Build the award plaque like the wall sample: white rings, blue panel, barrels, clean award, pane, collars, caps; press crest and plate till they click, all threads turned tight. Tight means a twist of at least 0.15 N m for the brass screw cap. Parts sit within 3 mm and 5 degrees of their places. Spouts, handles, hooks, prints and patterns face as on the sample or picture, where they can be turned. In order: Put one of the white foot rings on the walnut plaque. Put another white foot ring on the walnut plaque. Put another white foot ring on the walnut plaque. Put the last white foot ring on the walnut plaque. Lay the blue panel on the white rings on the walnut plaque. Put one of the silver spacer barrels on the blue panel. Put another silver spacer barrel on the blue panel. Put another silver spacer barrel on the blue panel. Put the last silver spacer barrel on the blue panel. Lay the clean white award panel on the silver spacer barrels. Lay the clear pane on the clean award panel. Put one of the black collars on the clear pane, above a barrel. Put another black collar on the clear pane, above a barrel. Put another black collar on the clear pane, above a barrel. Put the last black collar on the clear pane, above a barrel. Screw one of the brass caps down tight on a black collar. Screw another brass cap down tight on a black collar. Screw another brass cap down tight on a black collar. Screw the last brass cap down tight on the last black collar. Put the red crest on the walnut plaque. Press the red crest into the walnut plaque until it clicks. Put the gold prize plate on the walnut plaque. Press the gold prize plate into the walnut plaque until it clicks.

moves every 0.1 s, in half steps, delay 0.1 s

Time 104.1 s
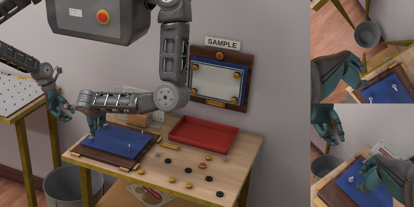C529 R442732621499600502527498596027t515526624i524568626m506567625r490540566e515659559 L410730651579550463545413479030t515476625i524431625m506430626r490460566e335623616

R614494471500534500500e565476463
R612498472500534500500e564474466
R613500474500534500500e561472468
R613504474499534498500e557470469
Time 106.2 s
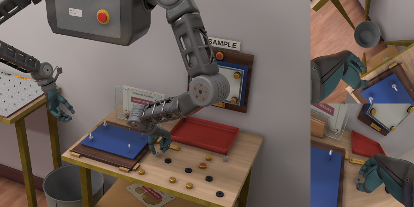C529 R505746606499600500582501557027t515526624i524568626m506567625r490540566e543646545 L410730651579550463545413479030t515476625i524431625m506430626r490460566e335623616

R498518501t500505500i500493500m500495500
Rt500504500i500493500m500494500
Rt500504500i500493500m500495500
Rt500499500i500498499m500494500
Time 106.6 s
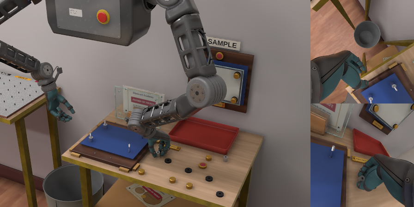C529 R505750607499600500582500557014t515531624i524559626m506561626r490540566e541648546 L410730651579550463545413479030t515476625i524431625m506430626r490460566e335623616

R499502498t500502499i500496498m500499499
Rt501508498i499496498m500498498r500500499
R500496500t501512497i499495499m500498498r500500497
R500488500
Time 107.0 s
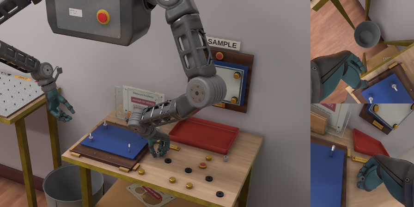C529 R505750607499600500582501557011t515531624i524556625m506558625r490540566e541648546 L410730651579550463545413479030t515476625i524431625m506430626r490460566e335623616

R496474498500494500500t501509498m500496499r500500497
R488458497500486500500i499494498r500500497
R476438495500478500500
R466418496500470500500m500496498r500500497e536474488
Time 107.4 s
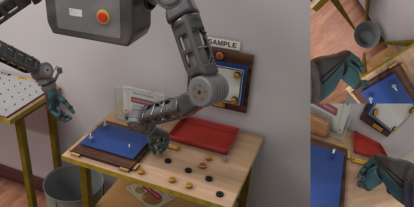C529 R503746607499600500580501561010t515533624i524556626m506559626r490540562e543646545 L410730651579550463545413479030t515476625i524431625m506430626r490460566e335623616

R455416494500464500500e536474490
R443428491500460500500r500501497
R425452487500460500500
R409476484500462500500
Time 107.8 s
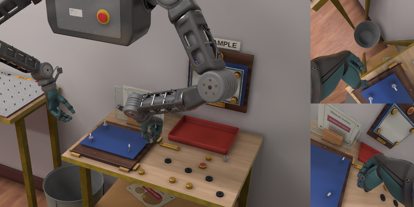C529 R495730605499600499563501577009t515533624i525556626m506558625r490541558e549641542 L411730651579550463545413479030t515476625i524431625m506430626r490460566e335622616

R413494486500468500500r500501498
R434502490500478500500
R462502494500486500500
R485500497
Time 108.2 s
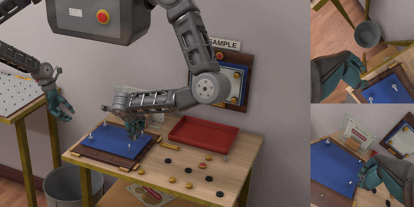C529 R479727602500600499545501589009t515533624i525556626m506558625r490542556e544644542 L410730651579550463545413479030t515476625i524431625m506430626r490460566e335623616

hold
hold
R496512505504500505500
R492522506506500508500
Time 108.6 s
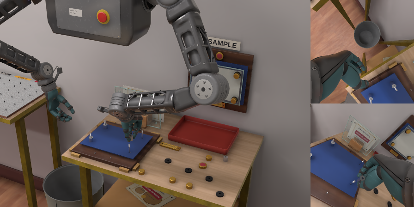C529 R477727602500600499542501591009t515533624i525556626m506558625r490542556e543644542 L410730651579550463545413479030t515476625i524431625m506430626r490460566e335623616

R494526505
R495520504502500503500
R500518503
R500516503
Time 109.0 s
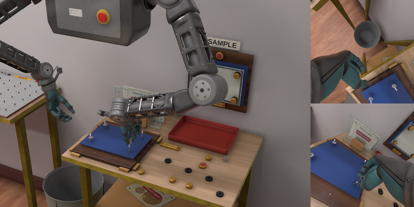C529 R476732603496600502542500591009t515533624i525556626m506558625r490542556e542645543 L410730651579550463545413479030t515476625i524431625m506430626r490460566e335623616

R500522500e499510511
R500530500t502509497i498495498r500501500
R500540500
R499542498
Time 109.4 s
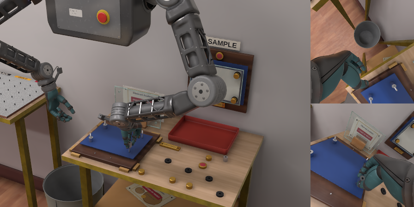C529 R476737603496600503542499591009t515533624i524556626m506558625r490543556e542647545 L410730651579550463545413479030t515476625i524431625m506430626r490460566e335623616

R500534500
R501520502
hold
R500504500
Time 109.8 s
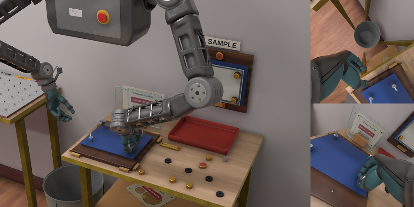C529 R476743603496600503542499591010t516533624i524556626m506558625r490543556e539649546 L410730651579550463545413479030t515476625i524431625m506430626r490460566e335623616

hold
R500500500
hold
Rt501505499i499497499m500498499
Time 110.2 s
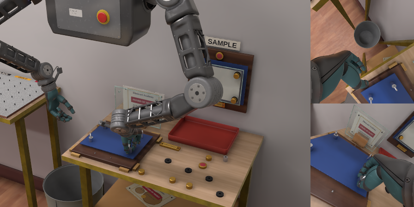C529 R476743603496600503542499591010t516533624i524556626m506558625r490543556e539649546 L410730651579550463545413479030t515476625i524431625m506430626r490460566e335623616

Rt499500500i500499500m500499500
Rt500498500i500502500m500502500
Rt500496500i500504500m500504500
Rt500494500i501511500m500508500r500499502
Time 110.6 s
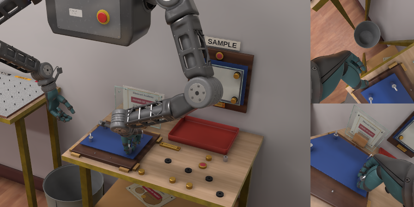C529 R476743603496600503542499591013t515530624i524558626m506559625r490543556e539649546 L410730651579550463545413479030t515476625i524431625m506430626r490460566e335623616

Ri500510500m500507500r500498506
Rt500499500i500506500m500504500r500497507
Ri499501500r500498506
Rr500500504
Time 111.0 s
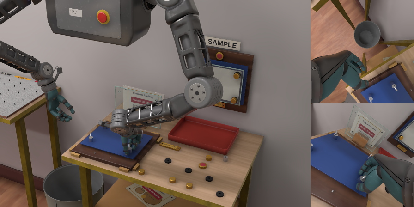C529 R476743603496600503542499591026t515526624i524568626m506567625r490540562e539649546 L410730651579550463545413479030t515476625i524431625m506430626r490460566e335623616

Rr500500503
R500494500
R500486500
R500478500
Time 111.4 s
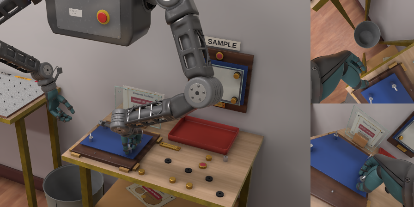C529 R476742603496600503542499591025t515527624i524567626m506567625r490540566e539649546 L410730651579550463545413479030t515476625i524431625m506430626r490460566e335623616

R500472500
R507466500500502500500t500499500m500501500
R520460500500504500500
R549466498500508500500
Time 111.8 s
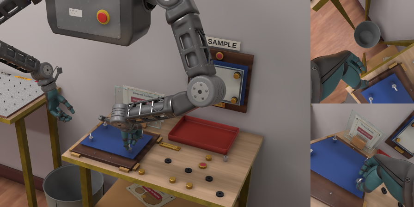C529 R476736603496600503543500590026t515526624i524567626m506567625r490540566e541647545 L410730651579550463545413479030t515476625i524431625m506430626r490460566e335623616

R584480494500512500500e558464493
R608494493499516498500e569458498
R618500496499518498500e568456501
R616502494499518498500e564454501
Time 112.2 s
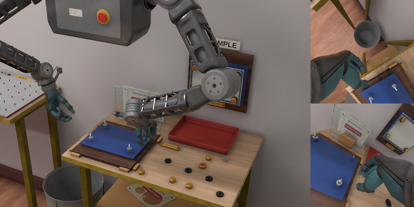C529 R493733602496600502551500586026t515526624i524567626m506568625r490540566e552640543 L410730650579550463545413479030t515476625i524431625m506430626r490460566e335623616

R616502494499518498500
R616500494499518498500
R615500495499518498500
R615500493499518498500
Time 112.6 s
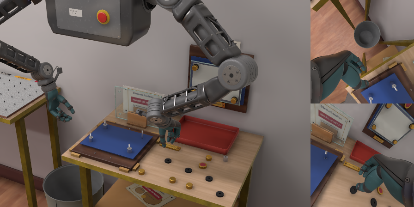C529 R517733601497600502561500579026t515526624i524567626m506568625r490540566e564631543 L410730651579550463545413479030t515476625i524431625m506430626r490460566e335623616

R615502493499518498500
R615506493499516498500
R616512494499516498500
R615518495499518498500
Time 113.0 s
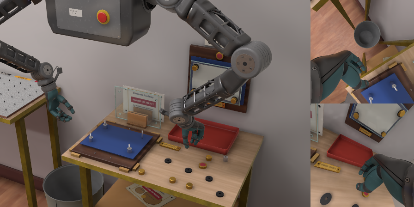C529 R540734600498600501570501571026t515526624i524567626m506568625r490540566e573621545 L410730651579550463545413479030t515476625i524431625m506430626r490460566e335623616

R612526495499518498500
R608534493497518500500e518488517
R606536494497518500500
R592530495499516498500
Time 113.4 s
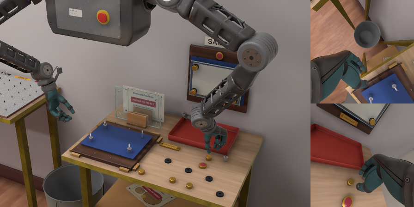C529 R562740599498600500578501562026t515526624i524567626m506568625r490540566e578615548 L410730650579550463545413479030t515476625i524431625m506430626r490460566e335623616

R568522496500510500500
R538514496500506500500
hold
R503502500
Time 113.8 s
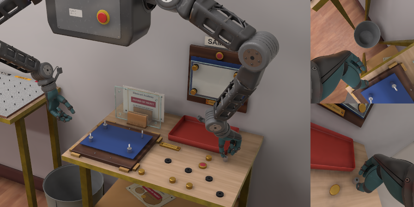C529 R574744598498600500582501557026t515526624i524567626m506568625r490540566e579615549 L410730651579550463545413479030t515476625i524431625m506430626r490460566e335623616

hold
hold
R496510505
R493520508499500498500
R493528508
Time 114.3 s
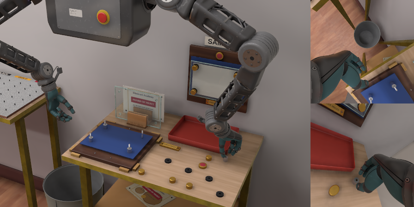C529 R574744599499600500582501557026t515526624i524567626m506568625r490540566e579616549 L410730650579550463545413479030t515476625i524431625m506430626r490460566e335623616

R495528504t500505500i500493500m500495500
R498522501
R500516500t500505500i500493499m500495500
Rt500505500i500493499m500495500
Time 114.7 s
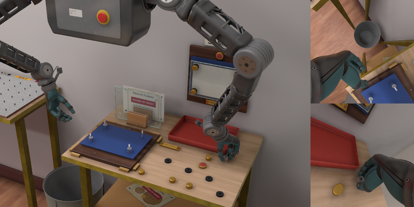C529 R573750600499600499582501557019t515529624i524562626m506564625r490540566e576622550 L410730651579550463545413479030t515476625i524431625m506430626r490460566e335623616

Rt500505500i500494500m500495500
Rt500499500i500501500m500495500
Rt500503499i500499499m500499499
Rt500509497i499497498m500498498r500501498
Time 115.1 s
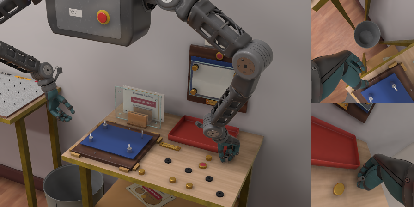C529 R573750600499600499582501557012t515531625i524557626m506559626r490540566e575622550 L410730651579550463545413479030t515476625i524431625m506430626r490460566e335623616

R500496500t500508498i499497499m500500499r500500497
R498490501m500498499r500500497
R494474502500498500500m500497499r500500497
R486458505500494500500r500500497
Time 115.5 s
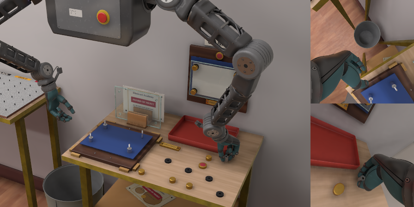C529 R573750600499600499582501557011t515533624i523557625m507560625r490540563e576622550 L410730651579550463545413479030t515476625i524431625m506430626r490460566e335623616

R473438511500490500500i500496499
R458420514500486500500r500501498
R443416521500484500500t501506498r500501498
R427428526500482500500t501507498m499496498
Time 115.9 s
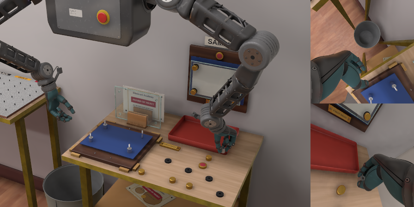C529 R568738602500600499579501562011t515533624i524557625m507560625r490541560e580613549 L410730651579550463545413479030t515476625i524431625m506430626r490460566e335623616

R410454531500480500500t501508498r500501498
R398476535500482500500i499496499r500501498
R394494536501482502500e473554498
R392500537501484502500r500501499e467562500
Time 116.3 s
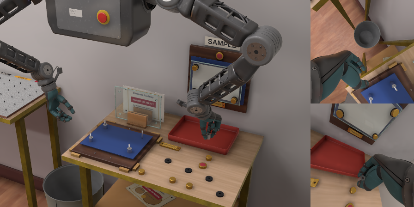C529 R552727607500600499570501571010t515533624i524557625m506560625r490542557e580612549 L410730651579550463545413479030t515476625i524431625m506430626r490460566e335623616

R394500539500484500500
R392500537500484500500
R394500536500482500500
R394502536501482502500
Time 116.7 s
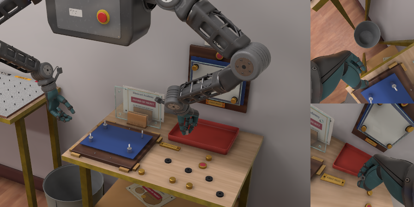C529 R530727615500600499562501579010t515533624i524556625m506560625r490543556e573625549 L410730651579550463545413479030t515476625i524431625m506430626r490460566e335623616

R395500537501484502500e447566513
R395500537501484502500e443564518
R397500536500484500500e441562522
R398500535500484500500e439558522
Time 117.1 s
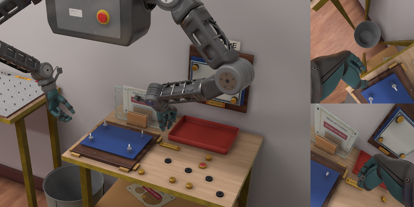C529 R509727622499600500552500585010t515533624i524556625m506560625r490543556e562638550 L410730651579550463545413479030t515476625i524431625m506430626r490460566e335623616

R412500530500486500500e446548521
R436500521500490500500
R466500511500494500500
R486500505
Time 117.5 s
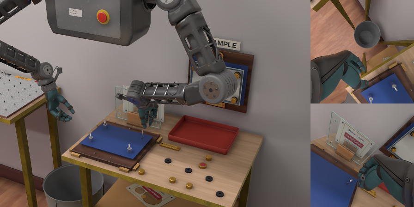C529 R491727628500600500544500590010t515533624i524556625m506560625r490543556e551648554 L410730651579550463545413479030t515476625i524431625m506430626r490460566e335623616

hold
Ri499495498r500500499
hold
R500502500
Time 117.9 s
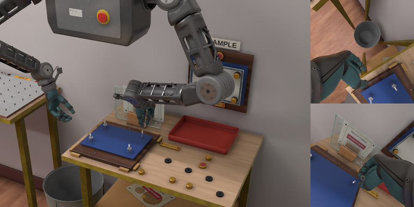C529 R489727628500600500543500590010t515533624i524556625m506560625r490543556e550649555 L410730651579550463545413479030t515476625i524431625m506430626r490460566e335623616

R496512501504500505500
R491520504508500507500
R492524503508500507500
R494520502505500504500
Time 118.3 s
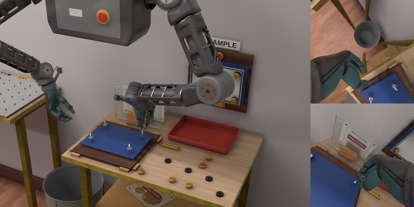C529 R489729629497600502543499590010t515533624i524556625m506560625r490543555e549649555 L410730651579550463545413479030t515476625i524431625m506430626r490460566e335623616

R497518500
R498518501
R500522500
R501530502
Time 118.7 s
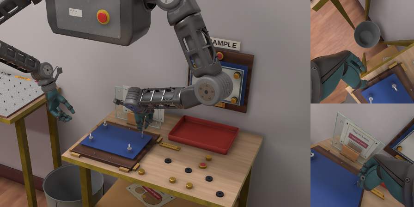C529 R488733629496600504543498590010t515533624i524556625m506560625r490543555e548650555 L410730651579550463545413479030t515476625i524431625m506430626r490460566e335623616

R500538500
R500542500
R500534500
R500522500
